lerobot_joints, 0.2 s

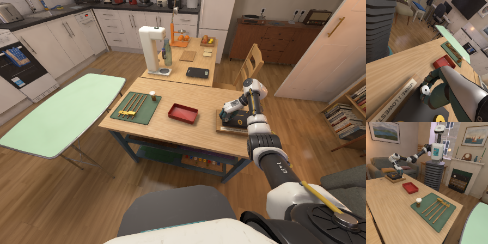R joints 46 26 59 58 -107 -88, 534 -350 843, 1 1 -100, 7 100 1, 18, tips 15 30 124, 24 63 125, 6 64 125, -10 42 56, -22 42 51. Torso joints 331. Base. Head -8 49. Camera 92 -15 1425, 61 -8 -78, -13 -99 0
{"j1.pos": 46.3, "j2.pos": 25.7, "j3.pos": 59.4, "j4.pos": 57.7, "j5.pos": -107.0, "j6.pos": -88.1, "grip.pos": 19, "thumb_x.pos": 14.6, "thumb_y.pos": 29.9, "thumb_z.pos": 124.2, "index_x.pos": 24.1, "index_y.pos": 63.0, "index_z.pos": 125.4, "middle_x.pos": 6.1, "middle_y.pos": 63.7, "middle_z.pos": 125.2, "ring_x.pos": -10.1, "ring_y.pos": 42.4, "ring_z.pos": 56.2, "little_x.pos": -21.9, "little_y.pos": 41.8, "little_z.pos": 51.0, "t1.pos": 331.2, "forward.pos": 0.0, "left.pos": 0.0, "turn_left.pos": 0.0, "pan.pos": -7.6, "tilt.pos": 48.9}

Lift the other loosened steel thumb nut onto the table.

{"j1.pos": 46.6, "j2.pos": 25.7, "j3.pos": 59.8, "j4.pos": 57.6, "j5.pos": -107.5, "j6.pos": -87.4, "grip.pos": 4, "thumb_x.pos": 15.4, "thumb_y.pos": 43.5, "thumb_z.pos": 120.2, "index_x.pos": 22.8, "index_y.pos": 56.3, "index_z.pos": 123.5, "middle_x.pos": 6.1, "middle_y.pos": 58.8, "middle_z.pos": 123.2, "ring_x.pos": -10.5, "ring_y.pos": 41.8, "ring_z.pos": 56.7, "little_x.pos": -21.3, "little_y.pos": 41.1, "little_z.pos": 51.2, "t1.pos": 331.3, "forward.pos": 0.0, "left.pos": 0.0, "turn_left.pos": 0.0, "pan.pos": -7.7, "tilt.pos": 48.9}
